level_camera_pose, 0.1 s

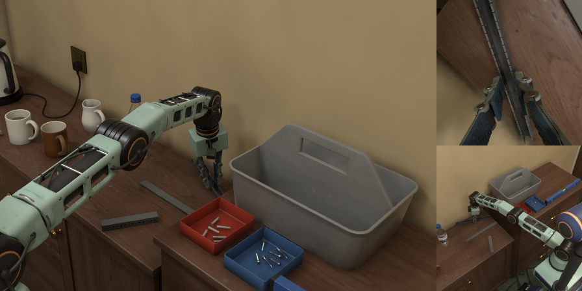R 13 888 1324, 9 98 15, -92 14 -37, 20. Camera 922, 2 50 86, 100 -4 0
R503722581509598515408514463020

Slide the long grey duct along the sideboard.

R502722579508598516410514459015
